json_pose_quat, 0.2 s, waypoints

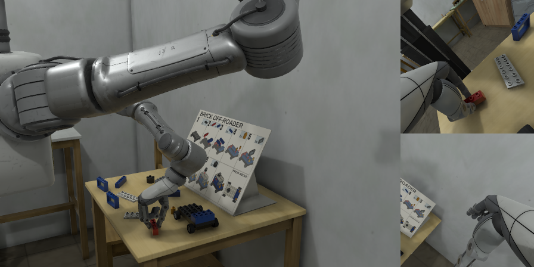R 594 -224 536, 0 0 -100, 100 0 0, 104, tips 9 -10 133, 25 112 135, 7 113 135, -11 113 131. L 412 -12 26, 0 0 -100, 94 -33 0, 2, tips 16 -36 134, 18 -61 135, 7 -48 78, -11 -44 69. Base. Camera -83 -928 566, 57 78 -25, 81 -59 0
{"right": {"position": [0.594, -0.224, 0.536], "rotation": [0.001, -0.707, -0.707, 0.000], "gripper": 0.104, "thumb": [0.009, -0.010, 0.133], "index": [0.025, 0.112, 0.135], "middle": [0.007, 0.113, 0.135], "ring": [-0.011, 0.113, 0.131]}, "left": {"position": [0.412, -0.012, 0.026], "rotation": [0.002, -0.816, -0.578, -0.001], "gripper": 0.002, "thumb": [0.016, -0.036, 0.134], "index": [0.018, -0.061, 0.135], "middle": [0.007, -0.048, 0.078], "ring": [-0.011, -0.044, 0.069]}, "base": [0.000, 0.000, 0.000]}

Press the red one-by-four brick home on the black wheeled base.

{"right": {"rotation": [0.001, -0.707, -0.708, 0.001]}, "left": {"position": [0.416, -0.011, 0.043], "rotation": [0.003, -0.776, -0.631, 0.000], "gripper": 0.000, "thumb": [0.021, -0.076, 0.113], "index": [0.025, -0.024, 0.112], "middle": [0.007, -0.048, 0.075], "ring": [-0.011, -0.044, 0.066]}}
